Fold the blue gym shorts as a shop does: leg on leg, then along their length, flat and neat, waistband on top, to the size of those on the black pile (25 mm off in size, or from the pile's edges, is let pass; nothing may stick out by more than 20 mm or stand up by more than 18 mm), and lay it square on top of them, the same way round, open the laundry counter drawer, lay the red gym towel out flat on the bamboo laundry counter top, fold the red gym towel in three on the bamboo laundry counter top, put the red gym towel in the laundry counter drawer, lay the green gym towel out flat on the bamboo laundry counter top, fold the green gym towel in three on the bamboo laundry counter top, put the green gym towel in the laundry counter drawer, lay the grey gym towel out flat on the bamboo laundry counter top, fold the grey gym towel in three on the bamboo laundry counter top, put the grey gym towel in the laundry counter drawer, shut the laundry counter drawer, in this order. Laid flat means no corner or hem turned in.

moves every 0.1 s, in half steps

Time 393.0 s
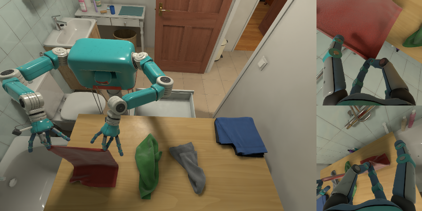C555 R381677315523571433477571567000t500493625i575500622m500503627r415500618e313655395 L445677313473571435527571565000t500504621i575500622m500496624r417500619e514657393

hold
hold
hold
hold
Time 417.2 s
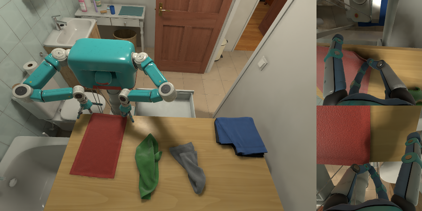C555 R382749406506600493436509576000t500496623i593500611m500504624r407500611e308686396 L449749402491599491569513571000t500502623i577500622m500490623r418500619e521671395

R500466496500506500500t500502499i495500504r505500504 L500468498502492498500
R500468496500506502500i495500504m500493496 L498468498502492498500
R500470498500506502500i496500503r501500501 L498470498500492500500
R500474498500506500500i498500501 L500474498500492500500
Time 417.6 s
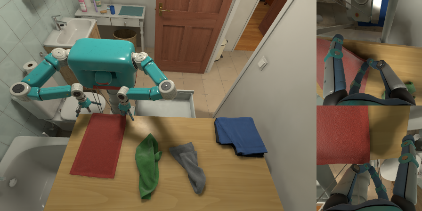C555 R382743405505600493440509579000t500495623i588500616m500505624r411500615e308681395 L448743401493599492565511575000t500502623i577500622m500490623r418500619e521667395

R500482498m500494496r499500499 L500482498
Rr499500499 L500492500
Rt500502498
hold
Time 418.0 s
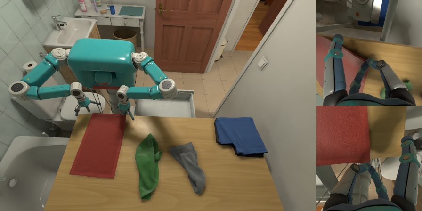C555 R382741405505600493441509580000t500495623i587500616m500505623r412500616e308680395 L448741400493599492564511576000t500502623i577500622m500490623r417500619e521665395

Rm500494497
R500498502r496500497
R502502506498498498500t500499499i501500499m500499498
R504506508496496496500t500490501i506500496m500509500r494500495
R504510510494494494500t500484501i508500494m500517500r494500495
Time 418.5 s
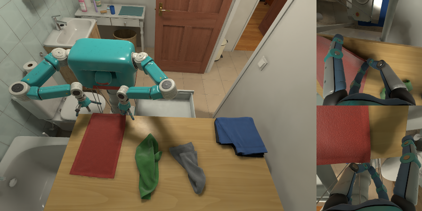C555 R383742405507599492440511579000t500492622i588500615m500506623r409500613e308681396 L448741400493599492564511576000t500502623i577500622m500490623r417500619e521665395

R504512512492492494500t500484501i507500494m500518501r495500495
R504514512490490494500t500490500i505500496r497500497
R504516512490490492500t500496500m500506500r497500497
R504518510492490490500
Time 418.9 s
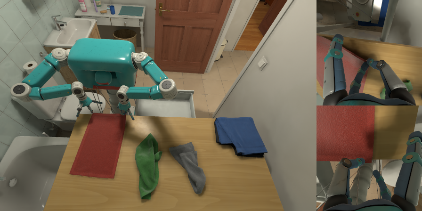C555 R384745408513598486435519574032t500477623i596500609m500522623r408500612e307684396 L448741401493599492564511576000t500502623i577500622m500490623r417500619e521665395

R504518508490490490500t500501500r497500497
R502518506490490492500r497500497
R502518504492490494500m500499500
R502518502496494496500r495500495
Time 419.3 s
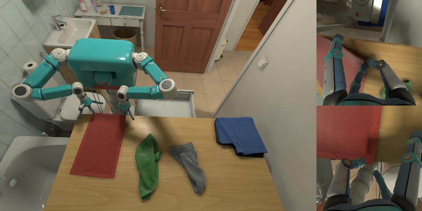C555 R385750408520596480431528567031t500478623i596500609m500522623r408500612e305689398 L448741401493599492564511576000t500502623i577500622m500490623r417500619e521665395

R502518502498498498500
R502518502
R502516500r497500497
R500514498r497500497
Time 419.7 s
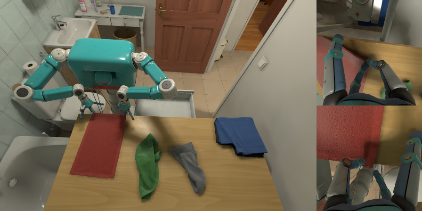C555 R385754408521596480431529566030t500478623i596500609m500521623r407500611e305692399 L448741401493599492564511576000t500502623i577500622m500490623r417500619e521665395

R500512498
R500506500
hold
R500498502
hold
Rt500502500m500498500
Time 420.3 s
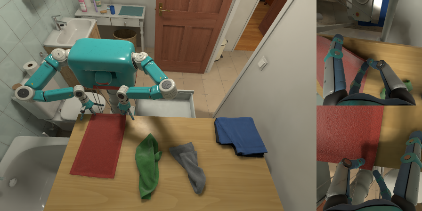C555 R385756408521596480431529566030t500478623i596500609m500521623r407500612e305693400 L448741401493599492564511576000t500502623i577500622m500490623r417500619e521665395

Rt500505500m500495500
hold
Rt500505500m500495500
Rt500505500m500495500
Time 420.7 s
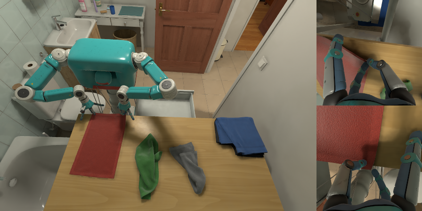C555 R385756408521596480431529566020t500483623i596500609m500516623r407500612e305693400 L448741401493599492564511576000t500502623i577500622m500490623r417500619e521665395

Rt500505500m500495500
Rt500505500m500495500
Rt500505500m500494500
Rt500505500m500494500
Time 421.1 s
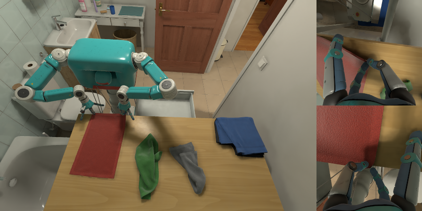C555 R385756408521596480431529566009t500489623i596500609m500511624r407500612e305693400 L448741401493599492564511576000t500502623i577500622m500490623r417500619e521665395

Rt500505500m500494500
Rt500506499m500494499
Rt500506500m500493501
Rt500507499m500492501
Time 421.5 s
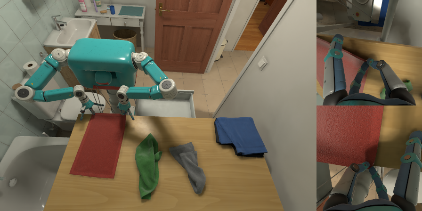C555 R385756408521596480431529566003t500492625i596500609m500508626r407500612e305693400 L448741401493599492564511576000t500502623i577500622m500490623r417500619e521665395

Rt500502499m500491500
Rt500511494m500483492r497500497
Rt500520488i497500502m500469481r499500499
Rt500527481i494500505m500460469r502500502
Rt500527481m500460468r504500503
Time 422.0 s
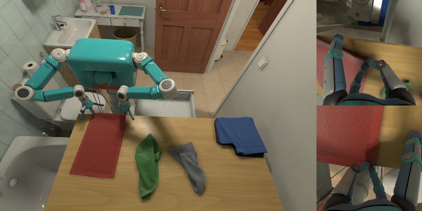C555 R385756408521596480431529566000t500492625i593500611m500506627r409500613e305693400 L448741401493599492564511576000t500502623i577500622m500490623r417500619e521665395

Ri495500504r505500503
Ri495500504r504500503
Ri495500504r505500503
Ri494500504r506500504
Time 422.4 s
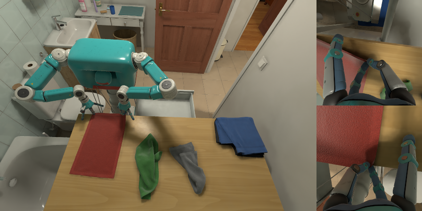C555 R385756408521596480431529566000t500492625i588500615m500506627r414500616e305693400 L448741401493599492564511576000t500502623i577500622m500490623r417500619e521665395

Rr504500502
Ri498500501r504500502
Ri497500502
Ri496500502r504500502
Rr504500502
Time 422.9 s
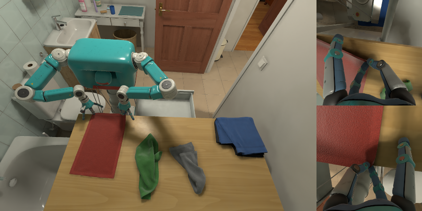C555 R385756408521596480431529566000t500492625i580500620m500506627r421500620e305693400 L448741401493599492564511576000t500502623i577500622m500490623r417500619e521665395

Ri498500501
Ri498500501r503500501
Ri498500501
Rr502500501
hold
Ri498500501
hold
R500492498502504502500 L500496502500496500500
R498480496504508504500 L500494500500494500500
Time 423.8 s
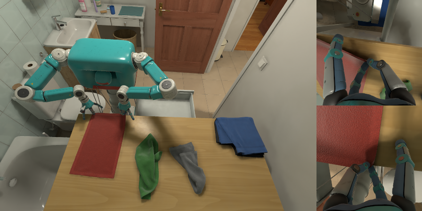C555 R385755408520596480432528567000t500493625i577500622m500506627r425500622e305693399 L448741401493599492563511577000t500502623i577500622m500490623r417500619e521665395

R498472492504510504500t500525482m500462470 L500490500500494500500
R498468492504510504500t500519488i499500500m500471481r501500500 L500488500500492500500
R496466492504512504500t500515491m500477487 L498488500500492500500
R496466492506512506500t500516491m500476486 L498486500500492500500
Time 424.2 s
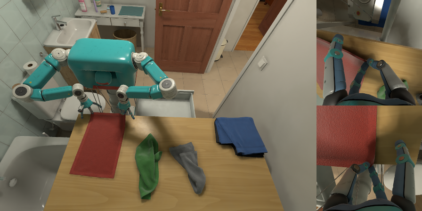C555 R384749406516597482437524573000t500492625i576500622m500506627r426500622e306688398 L448739400494599492558510580000t500502623i577500622m500490623r417500619e521664395

R498462492506514506500i499500500r499500500 L500484500500490500500
R500460492506514506500t500517490m500475485 L500484500500490500500
R500460494506516504500m500474485 L500482502500488500500
R498458494504516502500m500473484 L500478500500488498500
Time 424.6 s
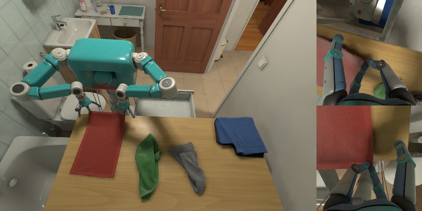C555 R384741404510598485444518581000t500492625i575500622m500506628r425500622e308681396 L448736400494599491552510585000t500502623i577500622m500490623r417500619e520662396

R498456494502518502500t500518489m500473483 L500476500500486500500
R498456494502518502500m500472483 L498474500500486500500
R500456496502518502500t500519489m500471482 L500470500500486500500
R500454496502518500500t500519488m500471481 L498468500500484500500
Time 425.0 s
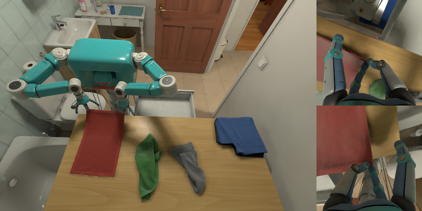C555 R383732403507599486456516588000t500492625i575500622m500506628r425500622e308675395 L448730400496599491543510590000t500502623i577500622m500490623r417500619e520659396

R500454496502518500500t500520488m500470481 L500466500500484500500
R500456496502518500500t500520487m500470480 L500464500500486500500
R500456496502518502500m500469479 L500462500500486500500
R500456496502518502500t500521487m500468479 L498460500498486500500e494472506
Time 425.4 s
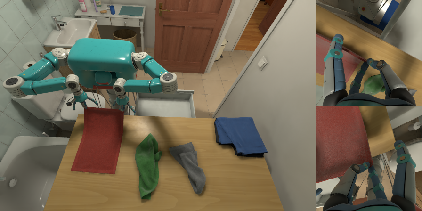C555 R383723401505599487468514594000t500493625i575500622m500505627r425500622e309669395 L448723399497599490532510594000t500502623i577500622m500490623r417500619e520654397

R500456498502518500500t500521486m500468478 L498460500500486500500e498468508
R500458498502518500500m500467477 L500460500500486500500
R500460498502516500500t500522486 L500460500500486500500
R500460498502516502500m500466476 L500460500500488500500
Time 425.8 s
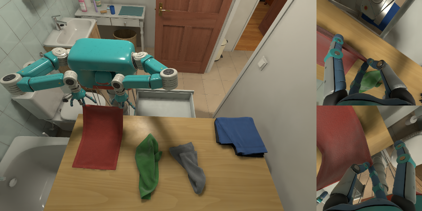C555 R383714401503599488481512597000t500493625i575500622m500506628r425500622e310663395 L448715399498599490522510597000t500502623i577500622m500490623r417500619e520648399

R498464500502514502500t500523485m500465475 L500460500500488500500
R500466500502512500500m500465474 L500460500500488500500
R500468500502512500500t500523484m500464473 L500464500500490500500
R500472502502512500500 L498468500500492500500
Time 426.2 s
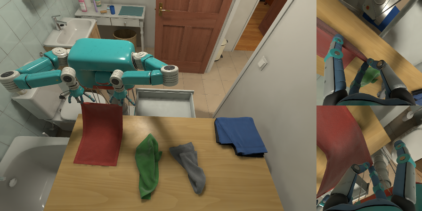C555 R383707400501599489491511599000t500493625i575500622m500506627r425500622e310658395 L448707398499599490514510599000t500502623i577500622m500490623r417500619e521644401

R500482502500508500500t500524483m500463472 L500478502500494500500
R500492502
Rm500462471
Rt500525482m500461470
Rm500461469
hold
Rt500526481m500460468
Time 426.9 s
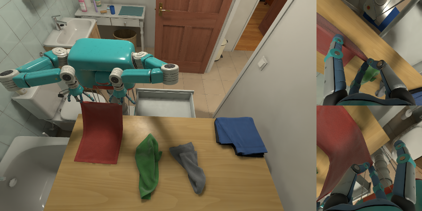C555 R383705400501599489494511599000t500493625i575500622m500506627r425500622e311657396 L448704398499599490511510599000t500502623i577500622m500490623r417500619e521642402

R500494502500502500500 L500492502
R498488502500504500500 L498484502500498500500
R498484502502504500500 L496478502500494500500
R496482502502506500500 L496476502500494500500
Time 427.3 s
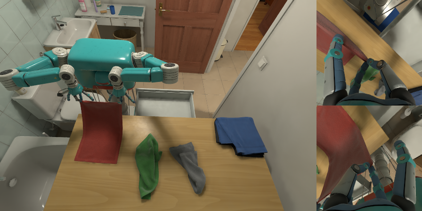C555 R383703400500600490497510599000t500493625i575500622m500506627r425500622e311656396 L447701399499599490508510599000t500502623i577500622m500490623r417500619e520641402

R496482500500506500500 L498476502502494500500
R496480500500506500500 L498474502502494500500
R496482502502506500500 L498476502500494500500
R496484502502506500500 L496478502500494500500
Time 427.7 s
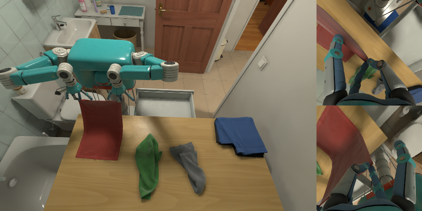C555 R382699400500600491501509600000t500493625i575500622m500506627r425500622e310654397 L447696399499600491504509599000t500502623i577500622m500490623r417500619e520639403

R498490502 L498486502e496488504
R500494502500502500500
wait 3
L500496502
hold
hold
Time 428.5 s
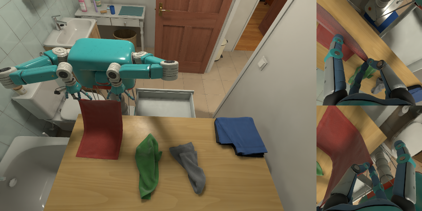C555 R382698400500600491503509600000t500493625i575500622m500506627r425500622e310653397 L447695399500600491503509600000t500502623i577500622m500490623r417500619e519637404

hold
R500506504 L500508502502500500500
R500514506502500500500 L502518502
R500518506 L502522500502500500500
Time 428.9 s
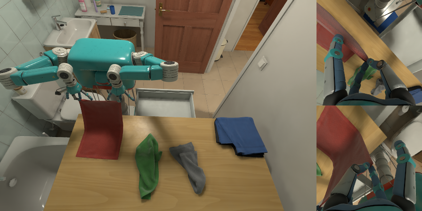C555 R382701401500600492503508600000t500493625i575500622m500506627r425500622e310654397 L447698399500600492503508600000t500502623i577500622m500490623r417500619e519638403

R502518506502500502500 L502522500502500500500
R500520506502500502500 L502524502
R500522504502500500500 L502524502502498500500
R500522504502500500500 L500526500504498500500
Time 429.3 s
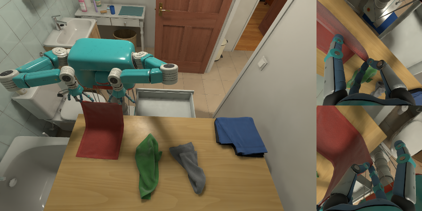C555 R382706402499600494502506600000t500493625i575500622m500506627r425500622e310657396 L447704399500600494503506600000t500502623i577500622m500490623r417500619e520642401

R500522504504500500500 L500526500504500500500
R502524504 L502526500
R500524504502500500500 L502528500502500500500
R500522504502500500500 L502528500504500500500
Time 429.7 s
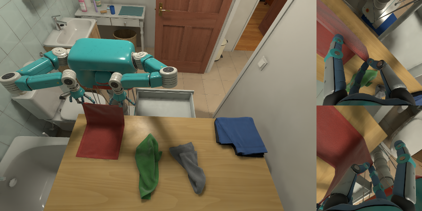C555 R382711402500600496502504600000t500493625i575500622m500506627r425500622e310661395 L447711398500600496503504600000t500502623i577500622m500490623r417500619e519646400

R500524504504500500500 L500528500504500500500e496512494
R500526502504500500500 L500528498504500500500
R500524502 L500526498
R500524502502502500500 L502526498502498500500
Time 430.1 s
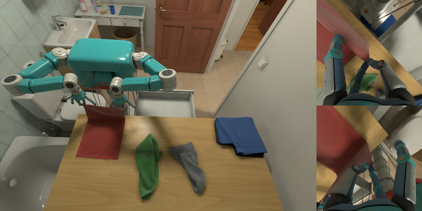C555 R382717402500600499503501600000t500493625i575500622m500506627r425500622e310665395 L447717398500600499503501600000t500502623i577500622m500490623r417500619e519649398

R500524500504504500500 L502526498504494500500
R498524494504510500500 L500526492504488500500
R498524488504516500500 L500524486504486500500
R497524480502518500500 L499522480502484500500
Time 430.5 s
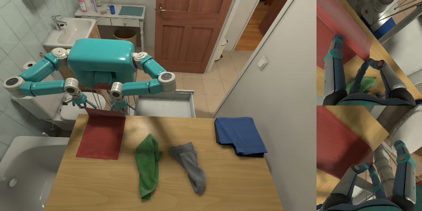C555 R382723400500600502511498599000t500493624i575500622m500506627r425500622e309670394 L447723395500600502494498600000t500502623i577500622m500490623r417500619e518653396

R497524474502518498500 L499524476502482500500
R497522472502518498500 L499524472504482502500
R495522470504518500500 L497522470504482502500
R497522472504518500500 L499522472502482500500
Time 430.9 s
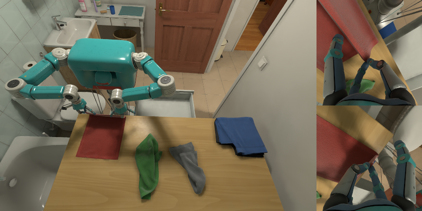C555 R382729394501600504525496597000t500494624i575500622m500506627r425500622e308674395 L447729389499600505480495598000t500502623i577500622m500490623r417500619e518658395

R497522474502518498500 L499522474502482500500
R497524476502518498500 L499522476504482502500
R497524476504518498500 L499522476504482502500
R497522478504518498500t500525482 L499522476504482502500
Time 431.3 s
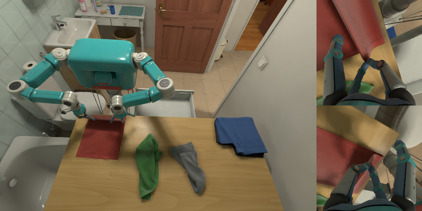C555 R381735388503600507538492592000t500494624i575500622m500505627r425500622e307677396 L446735383497600508467492594000t500502623i577500622m500490623r417500619e517662394

R497522478504518498500 L497522478504482502500
R497522478504518500500 L499522478502482502500
R497520478504518500500 L499522478502482500500
R497520478504516498500 L499520478504482500500
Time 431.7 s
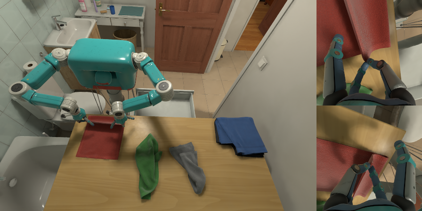C555 R381740383505599510550489586000t500494624i575500622m500506627r425500622e307681396 L446740378495599510455489588000t500502623i577500622m500490623r417500619e516666393

R495520480502516498500 L499520480504484502500
R497520482502516498500 L499520482504484502500e496510496
R497520482504516498500 L501520482502484502500
R498520484504516498500 L499518482502486502500
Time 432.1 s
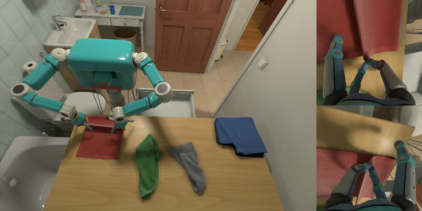C555 R380745378508599512560486579000t500494624i575500622m500506627r425500622e307684396 L446745373492599512445486582000t500502623i577500622m500490623r417500619e515669392

R498520486504514498500 L499520482504486502500
R498518486502512498500 L502518484504486504500
R498518486502512496500 L502516486502488504500t500479484
R498516488504510496500 L502516486502490502500
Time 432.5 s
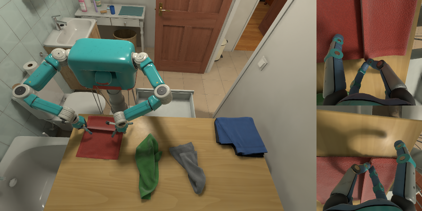C555 R380750375512598513566482573000t500494624i575500622m500506627r425500622e307688397 L445749370489598514437482576000t500501623i577500622m500490623r417500619e514673391

R498516488504510498500 L500516486502490502500
R498514488502510498500 L500514488502490502500
R498512492502508498500 L502510490502492502500
R498506496500506498500 L502504494502494502500
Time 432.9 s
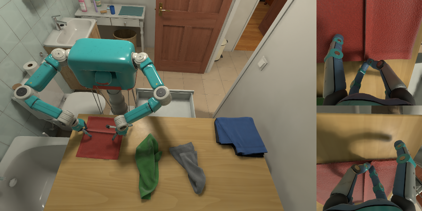C555 R380753373515598514571479568000t500495624i575500622m500506627r425500622e308690397 L445753367486598515433479571000t500501623i577500622m500490623r417500619e513676391

R498500500500502500500
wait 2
Rt500524483i501500500m500461469r500500499 Lt500480484m500531476
Rt500515488i506500497m500472479r494500497 Lt500488490i505500497m500522484r496500497
Rt500498496i512500494m500496492r488500494 Lt500506498i514500492m500504495r493500495
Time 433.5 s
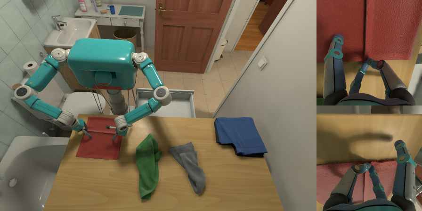C555 R380753372515598514571479567000t500495624i576500621m500506628r424500622e307691397 L445753367486598516432479571000t500502623i577500621m500490623r417500619e513676391

Rt500485499i517500489m500516497r484500491 Lt500518500i514500491m500490499r488500491
Rt500483501m500517496r488500492 Lt500520501i511500493m500487501
Rt500483502i511500492m500518497r493500494 Lt500518501i505500496m500485502
Rt500493501m500509499 Lt500507501i505500496m500492502
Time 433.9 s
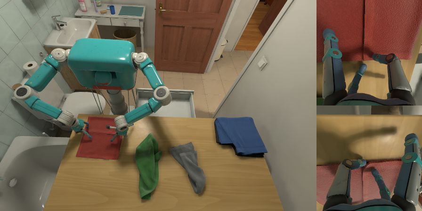C555 R380753372514598514571480567027t500479623i592500611m500519623r410500614e307691397 L445753367486598516432479571027t500521623i590500614m500481623r406500611e513676391

Rt500499500i504500497m500503500r496500497 Lt500501500i503500497m500497500r497500497
Rr496500497 L500498502t500498500i503500497r498500498
Rm500499501 Li504500496
Rt500501500r497500497 Lr498500498
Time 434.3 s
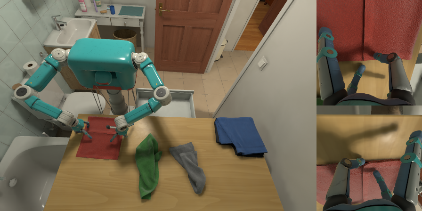C555 R380753372514598514571480567032t500478623i597500608m500523623r407500612e307690397 L445753367486598515432479571031t500522623i593500611m500478623r405500610e514676391

Rr497500497
Rr497500497
Rr498500498
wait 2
Rr496500496
hold
R502496502
hold
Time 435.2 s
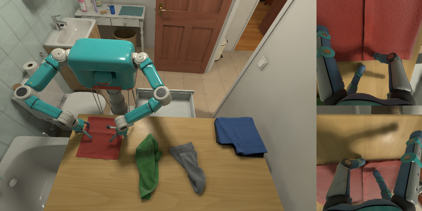C555 R380753372514598514571480567031t500478623i597500608m500522623r408500612e308690397 L445753367486598515432479571031t500522623i596500608m500478623r406500610e514676391

hold
hold
R500480498498500500500 L498478498498500498500
R498464492496500502500 L498462494496502496500
